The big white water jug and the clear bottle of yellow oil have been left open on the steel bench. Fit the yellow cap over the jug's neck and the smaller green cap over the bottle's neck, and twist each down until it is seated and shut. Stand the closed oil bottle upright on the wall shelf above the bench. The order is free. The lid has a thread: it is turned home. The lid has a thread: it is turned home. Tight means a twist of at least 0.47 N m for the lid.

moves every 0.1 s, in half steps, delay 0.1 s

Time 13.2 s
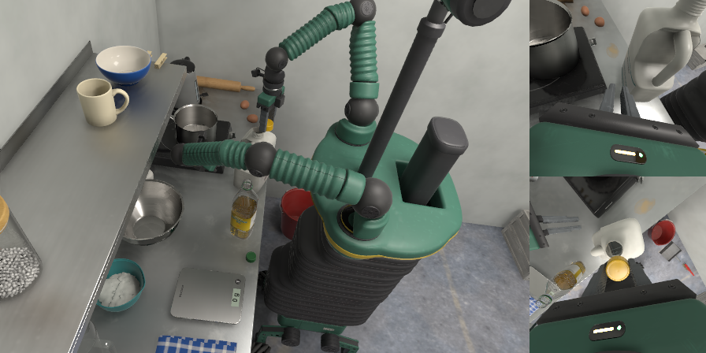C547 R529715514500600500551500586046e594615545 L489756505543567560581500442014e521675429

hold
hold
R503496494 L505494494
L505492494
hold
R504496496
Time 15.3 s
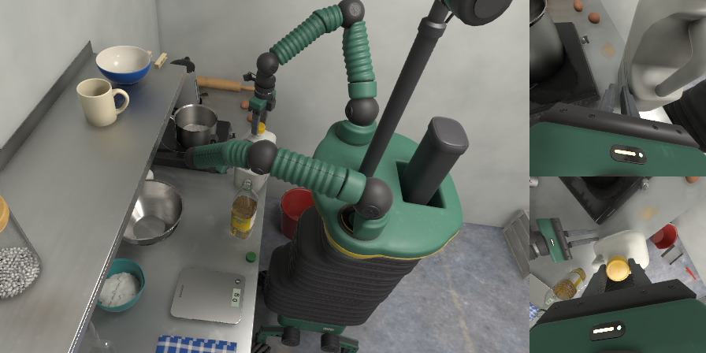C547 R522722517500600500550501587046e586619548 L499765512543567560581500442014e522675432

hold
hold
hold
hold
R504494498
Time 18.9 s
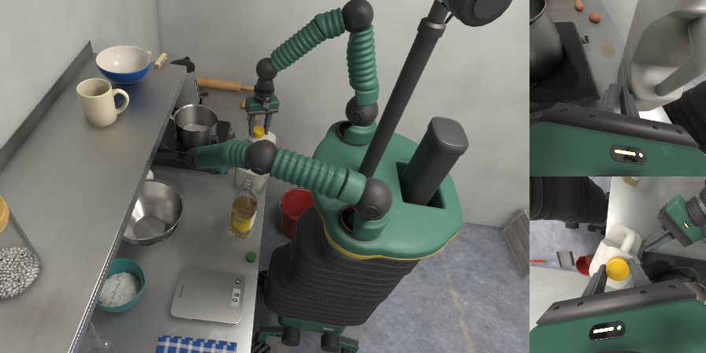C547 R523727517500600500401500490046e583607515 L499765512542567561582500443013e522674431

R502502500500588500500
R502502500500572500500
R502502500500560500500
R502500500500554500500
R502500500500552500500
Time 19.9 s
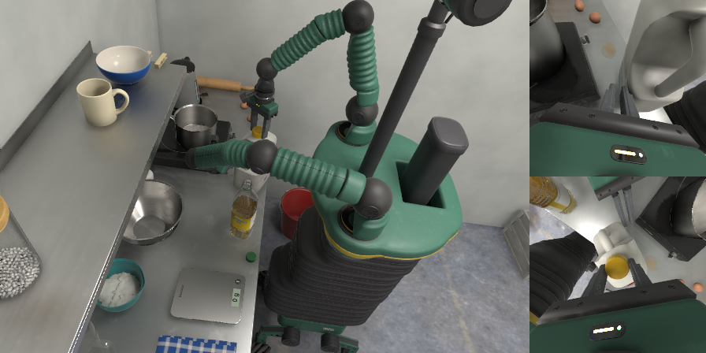C547 R523727517500600500429501570047e582607513 L499765512542567561582501443013e522674431

R496500498502506502518
hold
R496500498500506500500
hold
R504488496 L505492492
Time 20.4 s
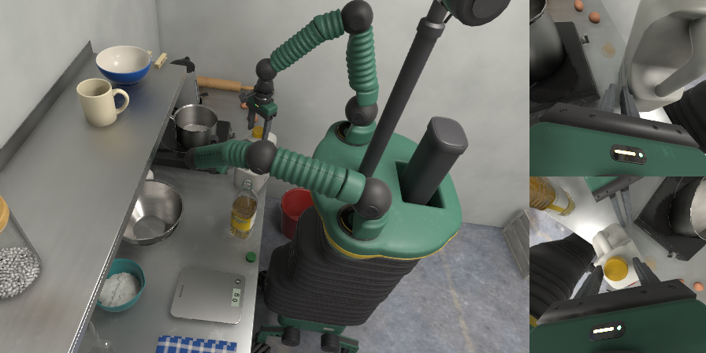C547 R522727517500600500430500572065e582608513 L499765512543567561582500442014e522674431

R506474497 L500484484
R505456494502498500493 L489468471500500500540
R501440490500494500500 L476454455500500500540
R495436471500480500500 L466444440502498498540
R490442445500458500500 L457444429506494497540
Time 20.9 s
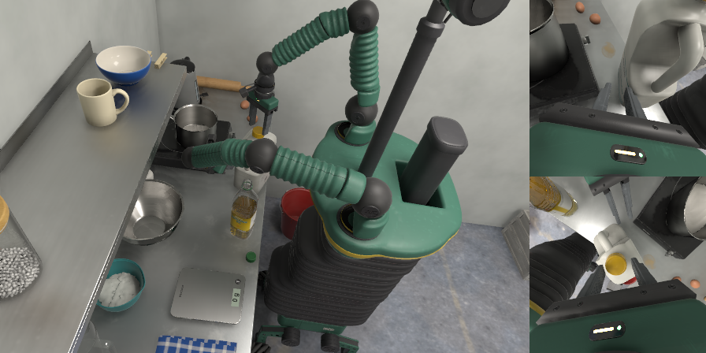C547 R522718516500600500428500570058e588605510 L495759505542567561582500443044e521669426

R487450416500438500500 L454442419509490495540
R489456394500424500500 L453442407511488495540
R496464381500416500500 L456442397511488495530
R505476374500412500500 L465444392511488495500
R511488372500412500500 L473450389511488495500
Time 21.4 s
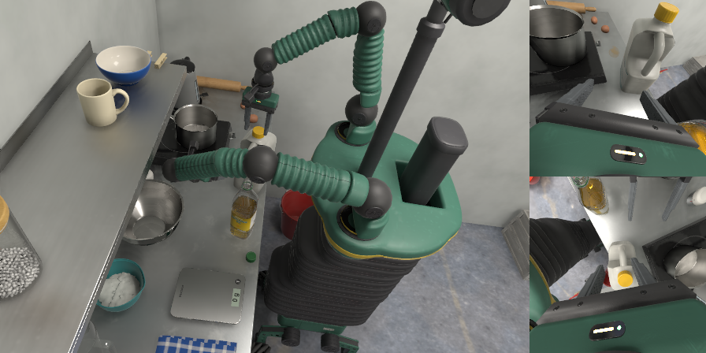C547 R519707492500600500401500514058e589605506 L483744482538560570587501451110e520662408

R515498375500414500500 L482456386511488493500
R519508377498414500500e455512491 L492464385511488493500
R522518380498414500500 L500472385511488493500
R524530384498414500500 L507480398511490495500
R526542386498414500500 L506488420509492495500
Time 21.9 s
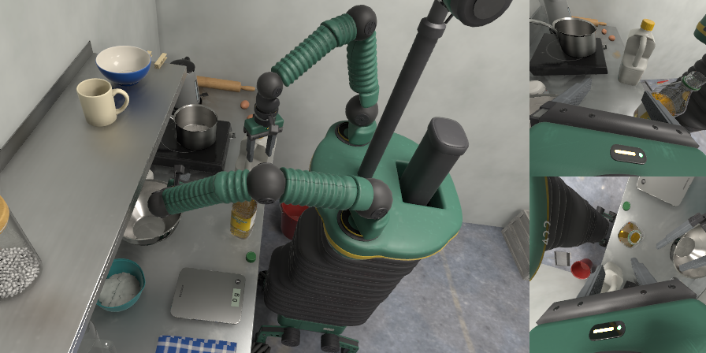C547 R523709459500600501421500439058e578608502 L478735452532551580592501462110e523658389

R525552392498414500500 L505492450
R524562400498414500500 L504496480
R521574410498412500500 L504498498500500500500
R516586419498412500500e423568452 L504498504
R511596429498414502500e427576452
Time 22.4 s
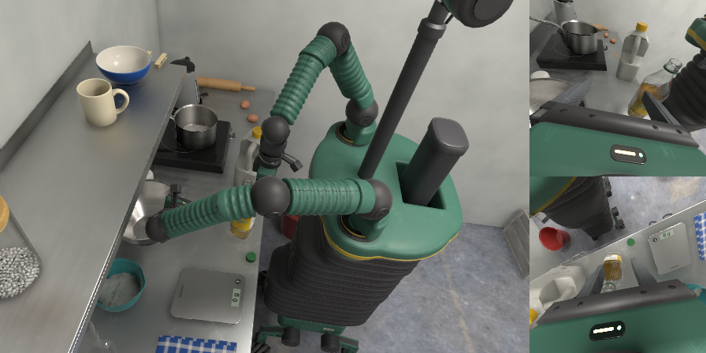C547 R528726432501600501489501401058e558622491 L479734443531548582594500465110e524659384

R506606442498414502500
R500614458498414502500
R493618475498414502500
R483616490498416502500
R477612504498418502500e453592489
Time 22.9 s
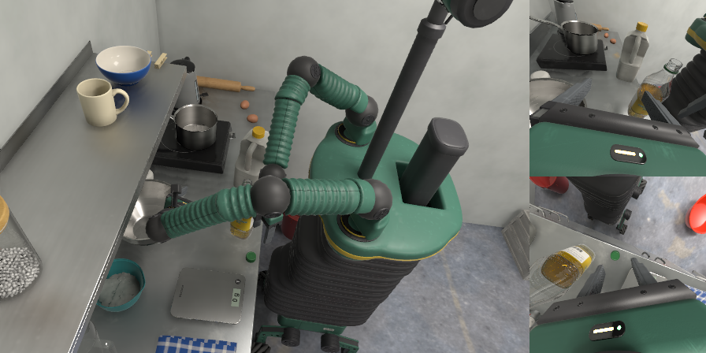C547 R528755419500600501563500422058e543644480 L479734443531548582594500465110e524659385

R478594514498432502500
R482566516500452502500
R489536513500472502500
R497512508
hold
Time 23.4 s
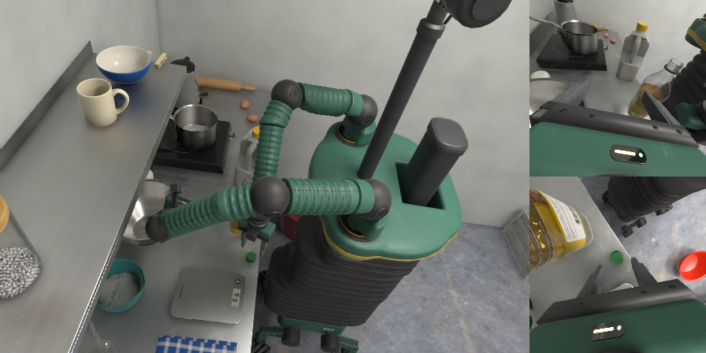C547 R523774420500600500591500459058e538656480 L479734443531548582594500465110e524659385

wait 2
R502498502
R502498502
R502498504 L504496504
R499500506 L503496506
hold
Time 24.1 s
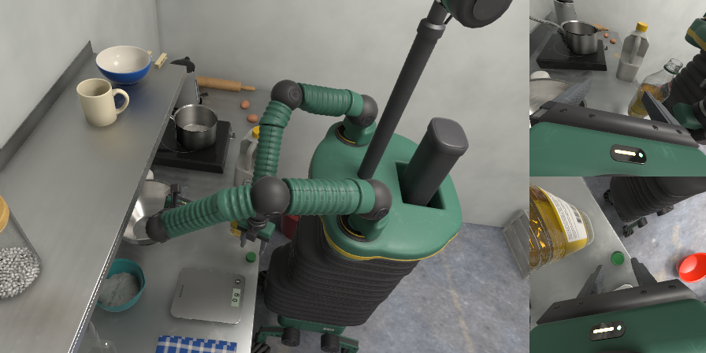C547 R523774421500600500591500459058e538656480 L479734443531548582594500465110e524659385

hold
hold
R504498502
R504508500
R504520500
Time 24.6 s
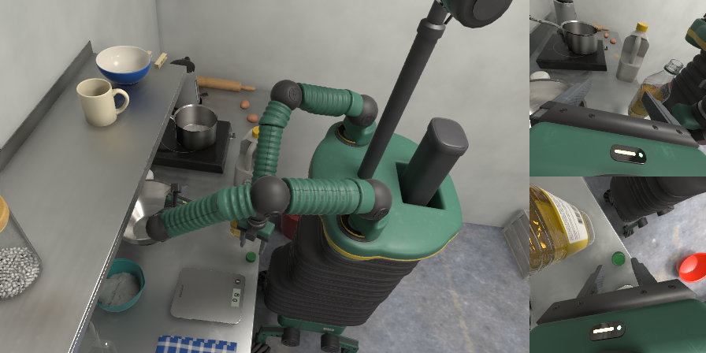C547 R523775421500600500591500459058e537656480 L479734444531548582594500465110e524659385

R504540500
R504556502
R504558500
R504546502
R504526502
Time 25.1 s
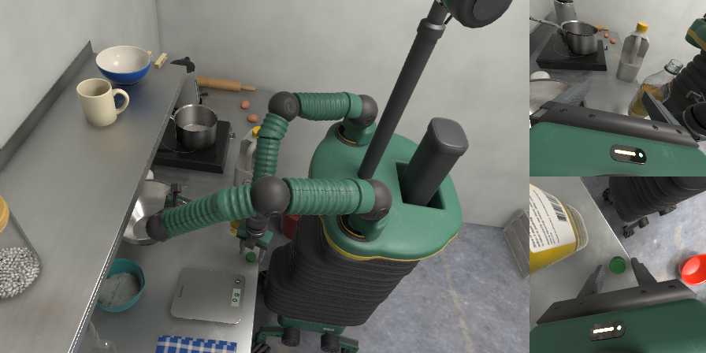C547 R523788421500600500591500459058e536665476 L479734443531548582594500465110e524659385

R502510502
hold
hold
R502496502500500500460
R502496502500500500460
R502496502498500500460
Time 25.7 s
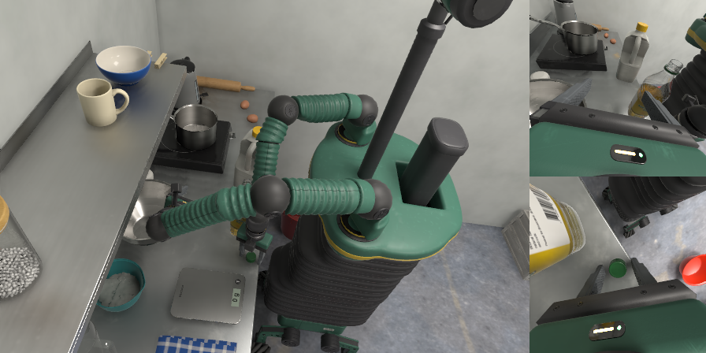C547 R523789421500600500591500459041e536666475 L479734443531548582594500465110e524659385

R504496500498500500460
R504498500500500500500
hold
R502498502
hold
